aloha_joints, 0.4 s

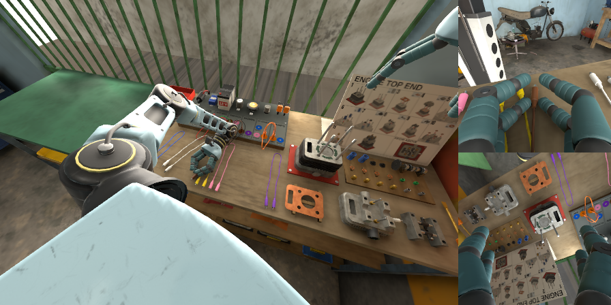R joints 126 -11 -127 25 -37 107 122, 548 -25 1228, 0 0 -100, 0 100 0, 112, tips 19 -66 131, 19 66 131, -19 66 131, -19 -66 131. L joints 71 50 -120 69 -56 114 110, 250 359 848, -96 -11 -25, -12 99 0, 9, tips 19 13 131, 19 -12 131, -19 -12 131, -19 13 131. Torso joints 710. Base. Head 43 54. Camera 108 51 1401, 43 40 -81, 68 -74 0
[1.243, 0.873, -2.103, 1.201, -0.985, 1.996, 1.922, 0.08, 0.019, 0.013, 0.131, 0.019, -0.012, 0.131, -0.019, -0.012, 0.131, -0.019, 0.013, 0.131, 2.204, -0.194, -2.210, 0.430, -0.652, 1.863, 2.124, 1.00, 0.019, -0.066, 0.131, 0.019, 0.066, 0.131, -0.019, 0.066, 0.131, -0.019, -0.066, 0.131, 0.710, 0.000, 0.000, 0.000, 0.744, 0.938]

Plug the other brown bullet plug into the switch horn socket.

[1.243, 0.876, -2.105, 1.204, -0.990, 1.992, 1.921, 0.00, 0.019, 0.007, 0.131, 0.019, -0.007, 0.131, -0.019, -0.007, 0.131, -0.019, 0.007, 0.131, 2.200, -0.201, -2.210, 0.418, -0.652, 1.867, 2.122, 1.00, 0.019, -0.066, 0.131, 0.019, 0.066, 0.131, -0.019, 0.066, 0.131, -0.019, -0.066, 0.131, 0.710, 0.000, 0.000, 0.000, 0.744, 0.938]
